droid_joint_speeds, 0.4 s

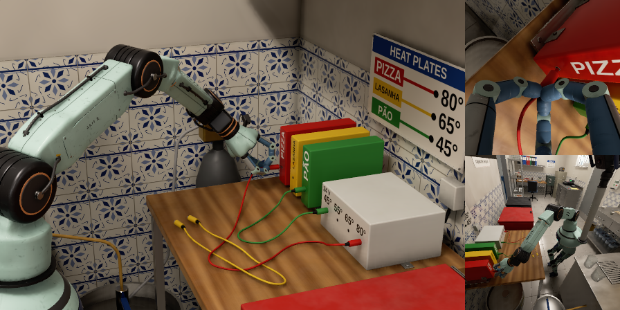R joints -41 58 62 119 -39 -29, 639 414 60, 67 -7 -74, 26 -91 33, 1, tips 0 -9 134, 4 3 130, -8 7 134. Torso joints 285. Base. Camera -13 -1258 817, 29 88 -37, 95 -31 0

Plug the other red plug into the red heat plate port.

[0.03, 0.04, -0.05, 0.01, 0.02, -0.03, 1.00, 0.000, 0.003, -0.003, -0.004, -0.001, -0.004, 0.004, -0.002, -0.005, 0.000, 0.000, 0.000, 0.000]
